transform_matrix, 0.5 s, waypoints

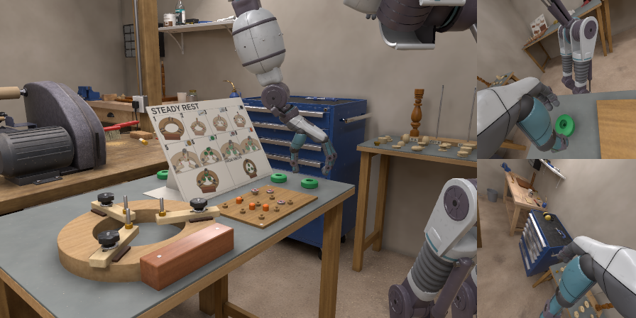R 599 53 573, 0 0 -100, 100 0 0, 119, tips 21 -14 152, 30 130 154, 6 130 155. L 230 379 62, 0 1 -100, 17 99 1, 69, tips 21 -13 153, 34 -103 155, 9 -103 154. Base. Camera -887 663 373, 97 -5 -24, -5 -100 0
right matrix: 0.000 1.000 0.003 0.599 1.000 0.000 -0.001 0.053 -0.001 0.003 -1.000 0.573; gripper: 0.119; thumb: 0.021 -0.014 0.152; index: 0.030 0.130 0.154; middle: 0.006 0.130 0.155
left matrix: -0.986 0.167 0.002 0.230 0.167 0.986 0.008 0.379 0.000 0.008 -1.000 0.062; gripper: 0.069; thumb: 0.021 -0.013 0.153; index: 0.034 -0.103 0.155; middle: 0.009 -0.103 0.154
base: 0.000 0.000 0.000

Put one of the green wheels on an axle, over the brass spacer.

right matrix: -0.001 1.000 0.003 0.599 1.000 0.001 -0.001 0.053 -0.001 0.003 -1.000 0.573
left matrix: -0.986 0.167 0.007 0.229 0.167 0.986 0.004 0.381 -0.006 0.005 -1.000 0.022; thumb: 0.021 -0.014 0.153
